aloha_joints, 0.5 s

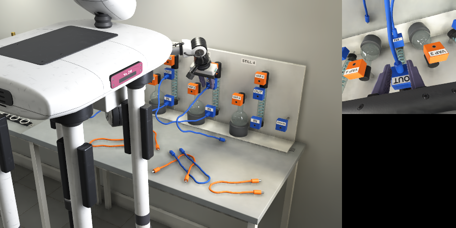R joints -49 99 83 106 -79 -80 -58, 818 -40 252, 44 -1 -90, 1 100 0, 32. Torso joints 678. Base. Camera -819 -816 999, 77 46 -44, 51 -86 1
[-0.861, 1.728, 1.445, 1.850, -1.372, -1.393, -1.015, 0.29, 0.678, 0.000, 0.000, 0.000]

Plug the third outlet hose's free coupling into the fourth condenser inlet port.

[-0.722, 1.796, 1.453, 1.884, -1.504, -1.535, -1.071, 0.29, 0.678, 0.000, 0.000, 0.000]
